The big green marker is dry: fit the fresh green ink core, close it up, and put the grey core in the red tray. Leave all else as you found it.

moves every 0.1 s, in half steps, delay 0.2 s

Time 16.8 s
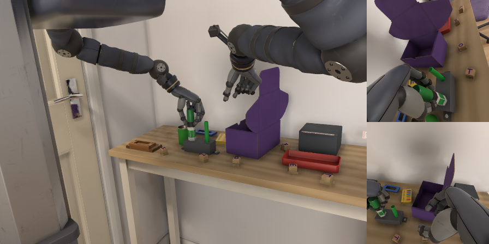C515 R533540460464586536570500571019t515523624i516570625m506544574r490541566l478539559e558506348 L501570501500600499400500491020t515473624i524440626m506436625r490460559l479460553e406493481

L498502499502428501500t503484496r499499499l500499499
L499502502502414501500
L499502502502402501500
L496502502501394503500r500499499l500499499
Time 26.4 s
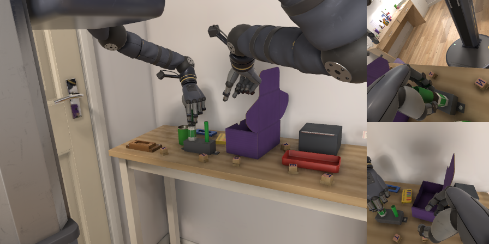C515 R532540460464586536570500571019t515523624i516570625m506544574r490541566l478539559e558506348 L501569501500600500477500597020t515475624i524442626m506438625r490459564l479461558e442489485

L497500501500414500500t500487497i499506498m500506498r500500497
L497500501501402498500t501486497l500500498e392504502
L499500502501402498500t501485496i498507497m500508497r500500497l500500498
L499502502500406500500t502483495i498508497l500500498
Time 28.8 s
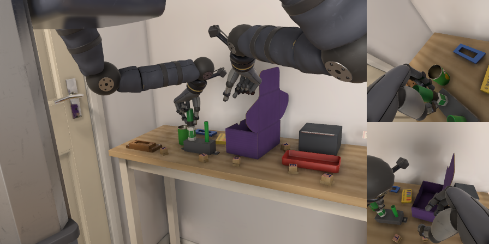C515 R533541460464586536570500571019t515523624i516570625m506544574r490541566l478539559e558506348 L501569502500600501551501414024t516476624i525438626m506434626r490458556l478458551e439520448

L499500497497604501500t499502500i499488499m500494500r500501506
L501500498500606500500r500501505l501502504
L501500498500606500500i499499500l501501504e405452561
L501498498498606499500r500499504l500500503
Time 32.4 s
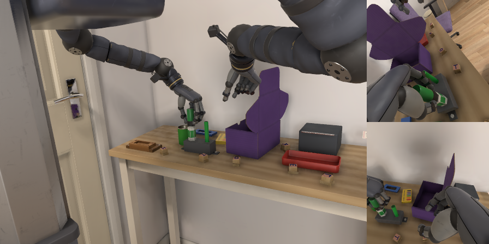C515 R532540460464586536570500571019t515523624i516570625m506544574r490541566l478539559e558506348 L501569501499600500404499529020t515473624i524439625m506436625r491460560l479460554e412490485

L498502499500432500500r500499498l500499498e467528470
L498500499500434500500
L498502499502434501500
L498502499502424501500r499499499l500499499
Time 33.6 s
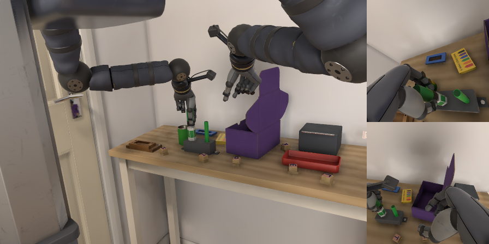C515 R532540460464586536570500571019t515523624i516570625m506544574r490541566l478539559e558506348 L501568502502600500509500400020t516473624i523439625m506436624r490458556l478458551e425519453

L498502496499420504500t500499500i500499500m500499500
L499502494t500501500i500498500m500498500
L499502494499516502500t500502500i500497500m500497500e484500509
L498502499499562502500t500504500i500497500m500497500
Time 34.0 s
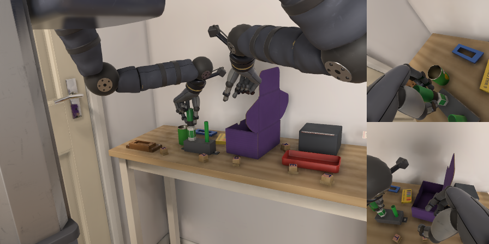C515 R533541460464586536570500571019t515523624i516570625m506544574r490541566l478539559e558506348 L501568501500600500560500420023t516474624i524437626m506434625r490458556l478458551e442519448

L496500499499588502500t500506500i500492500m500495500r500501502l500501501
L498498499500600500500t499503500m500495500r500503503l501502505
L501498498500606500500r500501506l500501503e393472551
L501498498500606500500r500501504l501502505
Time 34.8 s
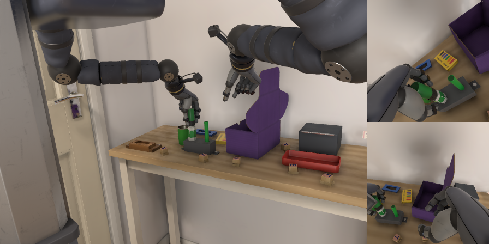C515 R532540460464586536570499571019t515523624i516570625m506544574r490541566l478539559e558506348 L501569501499600500432499427036t515479624i524428626m506428625r490460563l478461558e406507467

L499498504498580499500r500500502
L499498504498570499500r500500502
L499496504498566499500
L501496506500564500500
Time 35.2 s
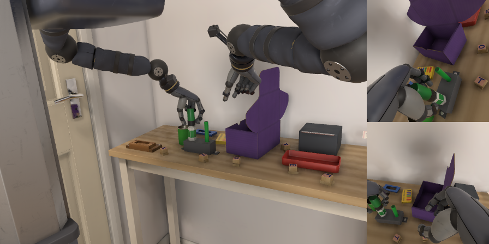C515 R532540460464586536570500571019t515523624i516570625m506544574r490541566l478539559e558506348 L501569500499600500402499481036t515479624i524427626m507428625r490460565l478461559e404493480

L502498504501564498500
L502498501498570499500
L502498501498580499500
L503498499498590499500
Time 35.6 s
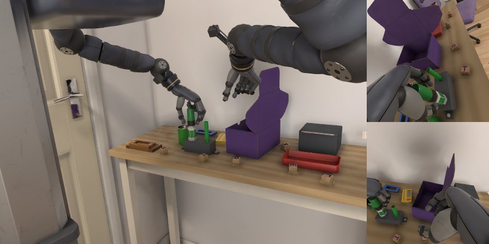C515 R532540460464586536570499571019t515523624i516570625m506544574r490541566l478539559e558506348 L500569501499600500405499530036t515479624i524427626m507428625r490460566l478461559e411490484

L503498499500600500500
L503498499500602500500t500497500i500504499m500503500e609488506
L501500498500590500500t500495500i500506499m500504500
L500498500500570500500i500505500m500504500
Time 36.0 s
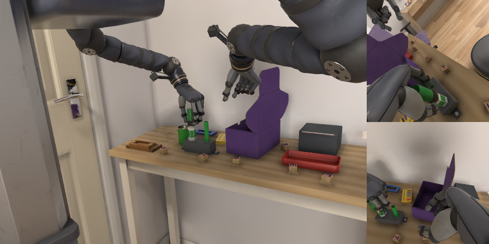C515 R532540460464586536570500571019t515523624i516570625m506544574r490541566l478539559e558506348 L501568501500600500448500586034t515478624i524428625m507429625r490460566l478461559e431491485

L499498502502542501500t500496500i500503500m500504500
L499500502t499501500i500503500m500504500
Li500504500m500504500
L500500500500500500500m500499500
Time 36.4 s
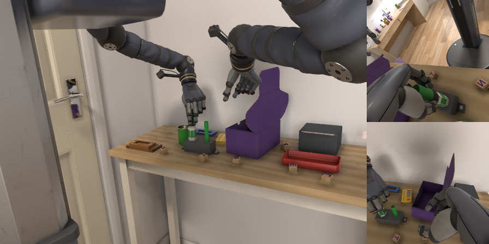C515 R532540460464586536570500571019t515523624i516570625m506544574r490541566l478539559e558506348 L501568501500600500480500598025t515474624i524434625m507434625r490460566l478461559e442489485

L500500500i500504500
L500500500500496500500i500504500m500498500
L500500500500478500500i500504500
L500500500500454500500t500499500i500501500
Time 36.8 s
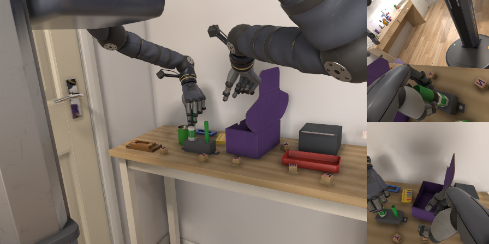C515 R532540460464586536570500571019t515523624i516570625m506544574r490541566l478539559e558506348 L501568501500600500479500598025t515476624i524439625m507433625r490460566l478461559e442489485

L497502501500428500500t501493499m500502500r500500499
L497500501500410500500t501490498i499502499m499503499r500500497l501500497e397506503
L498500499500402500500t501490498i499504499m499504499
L501500498500402500500t501491498i499506498m500505498r500500497
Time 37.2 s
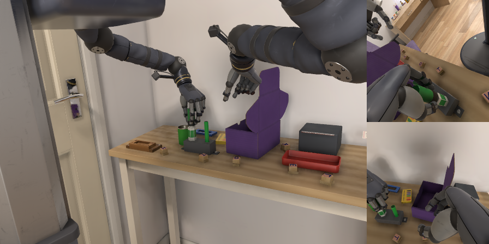C515 R532540460464586536570500571019t515523624i516570625m506544574r490541566l478539559e558506348 L501569501499600500435499576021t515473624i524439625m506434625r490460565l479461558e426491485

L501498498501412498500t501490498r500500497l501500498
L500498500501422498500t501489497i499507497m500506498r500500497l500500498
L500500500500428500500t501487497r500500497l500500498e457504488
L501500498498430499500t501492498i499505498m500505498r500500497l500500498e465532466
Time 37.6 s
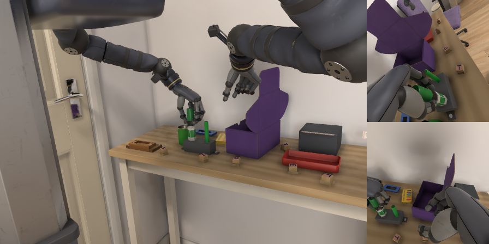C515 R532540460464586536570500571019t515523624i516570625m506544574r490541566l478539559e558506348 L501568501499600500402499520019t515472624i524440625m507435625r490460561l479460555e409490484

L500500500500430500500l500499498e472552449
L500500500500426500500t501491498r500499498l500499498
L500500500502418501500t502489497i498506498m499506498
L499500502502410501500t502487497i498507498m499507498l500499499
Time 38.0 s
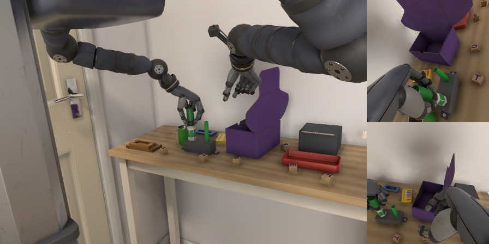C515 R532540460464586536570500571019t515523624i516570625m506544574r490541566l478539559e558506348 L501568501500600499405500467020t514472624i524440625m507435625r490460558l479460552e404499475

L499500502502404501500t502486496r499499499l500499499
L499500502502402501500
L497500501502400501500m500507497r500499499
L498502499501402503500t501487496r500498499
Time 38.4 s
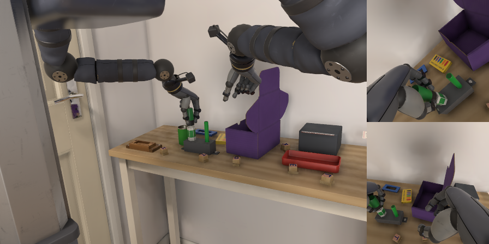C515 R532540460464586536570500571019t515523624i516570625m506544574r490541566l478539559e558506348 L501568501501600500448500414019t515471624i524440625m506435625r490459557l478459551e410513460

L499504497501418503500
L499502497499438502500
L498494496498466503500
L498486496
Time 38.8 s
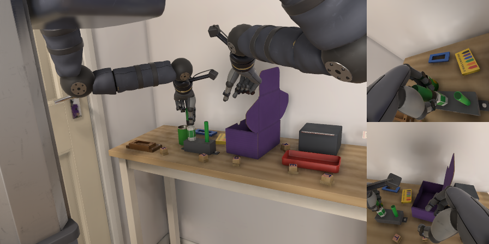C515 R533541460464586536570500571019t515523624i516570625m506544574r490541566l478539559e558506348 L501568501501600501507501400019t515471624i524440625m506435625r490457556l478458551e425521449

L498480499t500490498m500506498
L498480499t500489497m500507498
L501486498t500490498i499507498m500506498
Lt500492498i499505498m500504498
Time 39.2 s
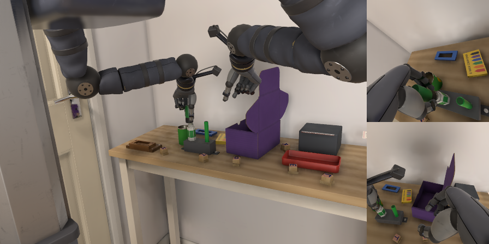C515 R532540460464586536570500571019t515523624i516570625m506544574r490541566l478539559e558506348 L501564501500600500512500401019t515472624i524440625m506435625r490457556l478458551e427521449

hold
Lm500504499
R498500503 L500498500i499504499
R492504512500498500500 L500484500500504500500
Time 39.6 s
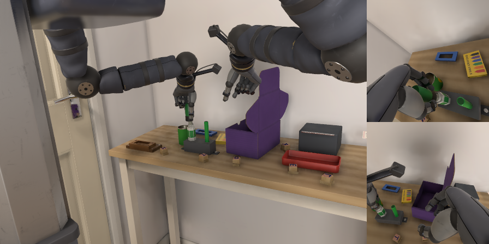C515 R532540460464586536570500571019t515523624i516570625m506544574r490541566l478539559e558506348 L501564501500600500512500401020t514473624i523441625m506435624r490457556l478458551e427521449

R482508526500494500500 L497472505500510500500
R468514551501488503500e491496549 L477464523500518500500e461486529
R453518572502484504500e482494570 L455466545500526500500
R443522587501482503500e471494582 L435480567500530500500t501490498i499505498m500505498
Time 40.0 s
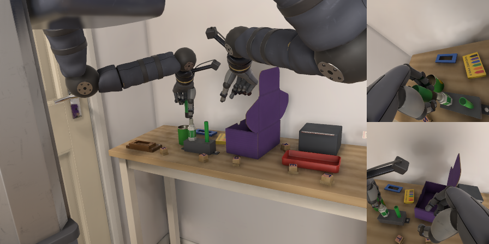C515 R529542466461585535567500574019t515523624i516570625m506544574r490541566l478539559e557506354 L499558503499600500504500400020t514472624i523440625m506435625r490457556l478458551e424519452

R439524594502480501500e463490591 L422496580498532499500t500491498m500504498
R441524595503478502500 L417500584498532499500m500505498
R441526591503480502500 L422508580501532498500
R445534581503482502500e448472588 L436538566501536498500t501489497i499505498
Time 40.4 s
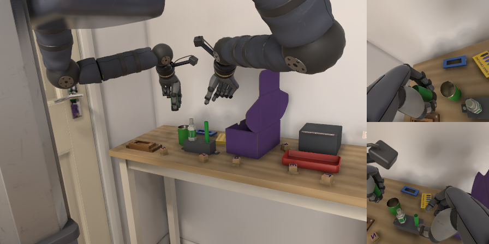C515 R516548486454584529555500584019t515523624i516570625m506544574r490541566l478539559e549504374 L483556519499600499481499402019t514472624i523441625m506435624r490457556l478458551e405511461

R451544568501486503500e454460582 L453572548500536500500t502487496i499506498m500506498
R465558544502492501500e461466565 L475594526500530500500t502486496i499507498
R480564523t500505500i499497500e458486541 L493606507501524498500m500507498
R490554508e460500524 L501604498
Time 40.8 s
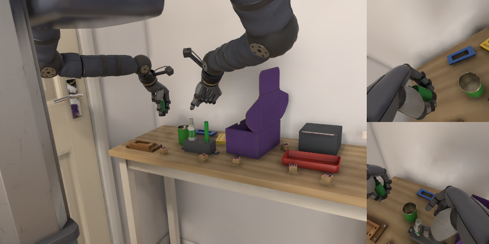C515 R505557500450583525545500589019t515523624i516570625m506544574r490541566l478539559e539496391 L473570530500600499456499410019t514472624i523440625m507435625r490457556l478458551e396506464

R493540503i500497500e465504515 L503594495
R494532501t500504500i500496500 L503570495
R494526501 L502546497502500501500
R497514501t500504500i500496500 L499530497t501490497i499505498m499506497
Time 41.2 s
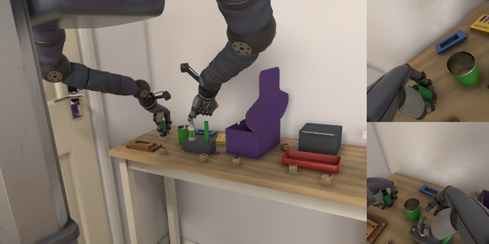C515 R503567502450583526545500589012t515528624i515567625m506544574r490541566l478539559e531497395 L473589530500600500451500413019t514472624i524441625m507435625r490457556l478458551e403510462

Rt500503500i500496500 L501520498t501494499i499503499m500503499
Rt499504500i500496500 L500508500500500500500t500498500i500501500m500501500
Rt499504500i500496500 Lt500501500i500499500m501499500
Rt500504500i501496500 Lt500502500i500498500m500497500
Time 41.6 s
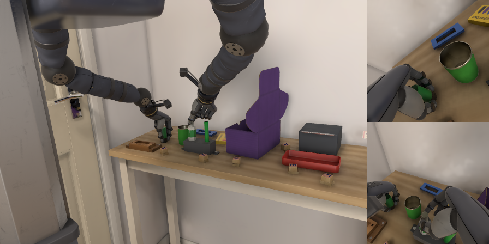C515 R502569502450583526545500589005t515532624i515562625m506544574r490541566l478539559e529497396 L473594530500600500451500413020t514473624i524440625m506435625r490457556l478458551e406511461

Rt500501499i500498499 L501504498t500503500i500496500m500496500
Rt501506498i501495498m500500498r500500498l501500499 Lt500504500i500494500m500496500
Rt501509497i501493497m501500497r500500497l501500497 Li500490500m500496500r500502503l501502503
Ri501493498 Lt501502500r500502506l501502505
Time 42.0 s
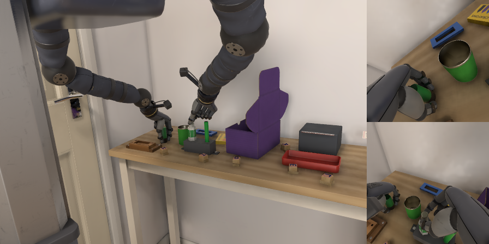C515 R502569502450583526545500589004t515533624i516560625m506544574r490541566l479539559e530497396 L473594530500600500451500413027t514476624i524436625m507431625r490457556l478458551e406511461

Rm500500497r500500497l501500497 Lt501501500r500501504l501502505
Rm500500497r500500497 Lr500500502l500500502
Rt501507498m500500497l500500498 Lr500500502l500500502
Rm500500497r500500497l500500498
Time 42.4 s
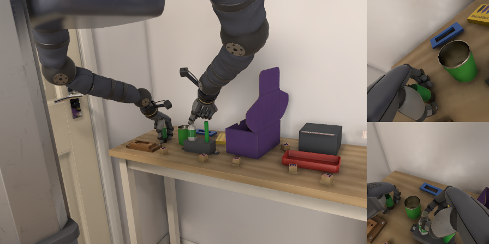C515 R503569502450583526545500589003t515534624i516560625m506544570r491540561l479539555e529497396 L473594530500600500451500413035t515478624i524428625m507428625r490459561l479461556e406511461

Lr500500502l500500502
Rm500500497r499501497l500501498 Lr500500502l500500502
Lr500500502
Rm500500497l500501498 L500496500r500500502
Rm500500497r500501498 L500484500
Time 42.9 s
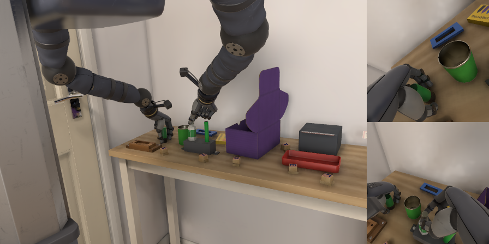C515 R503569502450583526545500589003t515534624i516560625m507544566r490541558l479540553e529497396 L473594530500600500451500413035t515478624i524428625m507428625r490459564l478461559e406511461

R500496500 L500464500r500501501
R500486500m500501499r500501499l500501499 L498434499m500500501
R500468500 L498408499500502500500
R501444498 L500390500500510500500
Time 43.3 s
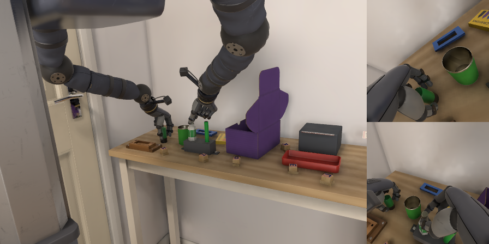C515 R502567502450583526545500589003t515534624i516560625m507545563r490542556l478541551e530497395 L473586530500600500451500413035t515478624i524428625m507428625r490460566l478461559e402510462

R501422498 L505388496500520500500i500499501
R501404498e555472494 L525402478499528502500t500496500i500501500m499503499r500500499e464448539
R506398494500504500500e563458497 L546426457497532501500t500499500i500502500m500502499r500499500e486464532
R529420469497518501500e563480470 L569460438498532499500t500497500m500503499
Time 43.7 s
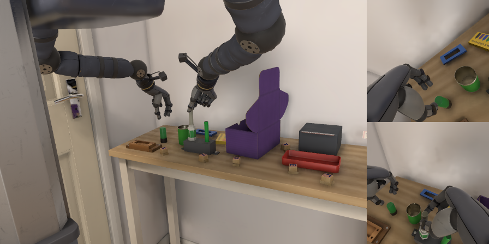C515 R503551502451583526546499589004t515534624i516560625m507545563r490542556l478542551e540494393 L475563528500600501440500420034t515477624i524428625m506429625r490460566l478461559e392500468

R552448441499534502500e556514439 L584488426500530500500t500501500i500499500m500499500r500500501
R573476421502546501500e545538419 L593498420500528500500t500497500i500501500m500501500r500500499
R582496411500554500500e531548412 L594498419500528500500t500501500i500501500m500499500r500501500
R584506407500558500500e519546414 L591500419500528500500i500501500
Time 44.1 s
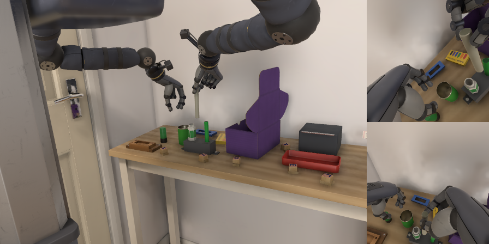C515 R513539492458583536565499576004t515534624i516560625m507545563r490542556l478542551e552495382 L492558513500600500424500435031t515476624i524429625m506430625r490460566l478461559e398502470

R581506412500556500500e504546418 L586504423498528499500r500500501
R578508417499552502500e498540428 L574518434498524499500
R568510425499548502500e498528443 L556532449500518500500t500496500i500504500m500504500
R549508446498536499500 L531544472500510500500
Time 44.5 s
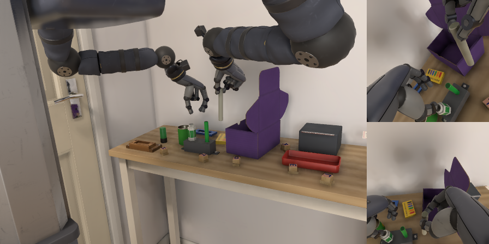C515 R532539473476583551590500544004t515534624i516560625m507545563r490542556l478542551e555504364 L510560497500600500412500452031t515476624i524430625m506430625r490460566l478461559e411507468

R530506467498522499500 L510546492i500504500m500504500
R512506486 L500540500t500497500i500504500m500504500
R502504497 L496528502t500497500i500504500m500504500
Li500504500m500504500
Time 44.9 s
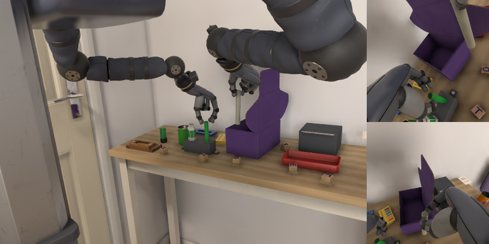C515 R540540465485583554596500526004t515534624i516560625m507545563r490542556l478542551e554507358 L515569493499600500410499456022t515472624i524435625m506435625r490460566l478461559e415510466

L500504500t500497500i500504500m500504500
L501500498t500497500i500504500m500504500
Lt500497500i500505500m500504500
Lt500497500i500505500m500504500
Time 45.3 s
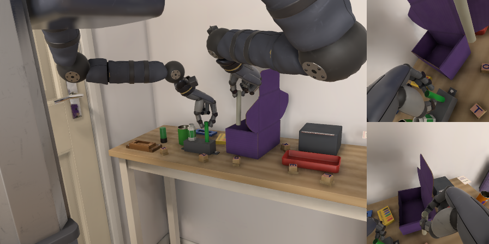C515 R540540465485583554596500526004t515534624i516560625m507545563r490542556l478542551e554507358 L514571493500600500410500456013t515469624i524440625m506440625r490460566l478461559e415511465

Lt500497500i500505500m500504500
Lt500501500i500505500m500499500
L500498500t500499500i500501500m500501500
L500488500t500494498i499501499m500503499r500500499
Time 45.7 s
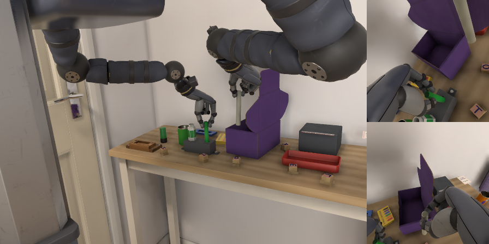C515 R539540465485583554596500526004t515534624i516560625m507545563r490542556l478542551e554507358 L514571493500600500410500456009t515468624i524445626m506442625r490460566l478461559e415511465

L500472500t501490498i499502499r500500497l501500497
L500452500t500493498i499502499
L500434500i499503499r500500497
L499416502m499504498r500500497l500500498
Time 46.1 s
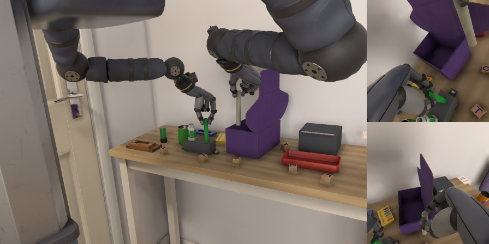C515 R540540465485583554596500526004t515534624i516560625m507545563r490542556l478542551e554507358 L514565493500600500410500456008t515466624i524445626m507442626r490460564l479461557e414510467

L495408504r500500497l500500498
L477422513t501493498r500500497l500499498
L459444525t501492498i500504498l500499498
L446472533m500504498r500499498l500499498
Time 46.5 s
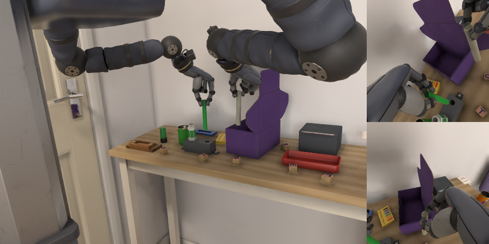C515 R540540465485583554596500527004t515534624i516560625m507545563r490542556l478542551e554507358 L512547495500600500410500456007t515467624i523445626m506443625r490460560l479460554e411505472

L445492535r500499498l500499498
L462506525t500492498i499503499m500505498
L482514512r499499498l500499499
hold
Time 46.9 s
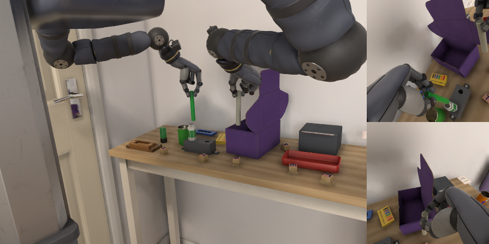C515 R539540465485583554596500527004t515534624i516560625m507545563r490542556l478542551e554507358 L502544501500600500410500456006t516466624i524446625m506443625r491459558l478459552e402499474

hold
Lr500499499l500500499
hold
hold
